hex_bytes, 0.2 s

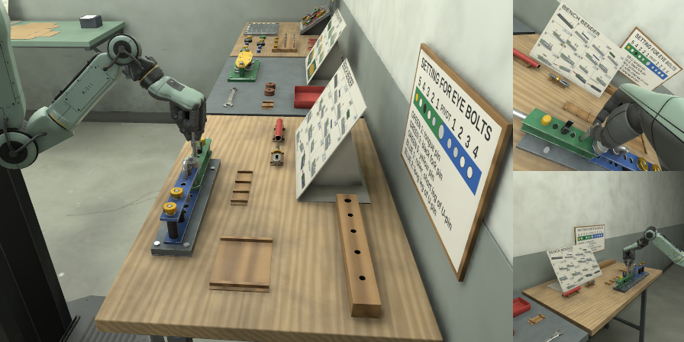R -171 467 991, 8 100 0, 98 -7 -20, 0, tips 20 46 148, 22 67 150, 8 54 76, -13 52 68. Base. Camera 626, -1 50 86, 100 1 0

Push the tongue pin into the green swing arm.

7FF7F1835800800800FF9800800800800800800800800800800800800800800800
